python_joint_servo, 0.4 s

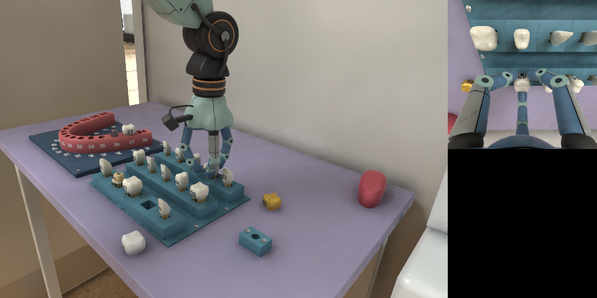R joints 12 26 95 4 49 -74, 488 -109 51, 0 1 -100, 50 86 1, 30, tips 0 -18 147, 16 9 147, -28 16 147. Torso joints 198. Base. Camera 94 -510 335, 68 62 -40, 68 -73 4
arm.servo_j([0.218, 0.453, 1.661, 0.061, 0.848, -1.296])
arm.gripper.move(0.030)
arm.move_thumb(0.000, -0.018, 0.147)
arm.move_index(0.016, 0.009, 0.147)
arm.move_middle(-0.028, 0.016, 0.147)
torso.move(0.198)
base.move(0.000, 0.000, 0.000)

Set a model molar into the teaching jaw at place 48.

arm.gripper.move(0.024)
arm.move_thumb(0.000, -0.017, 0.146)
arm.move_index(0.015, 0.009, 0.147)
arm.move_middle(-0.023, 0.013, 0.147)
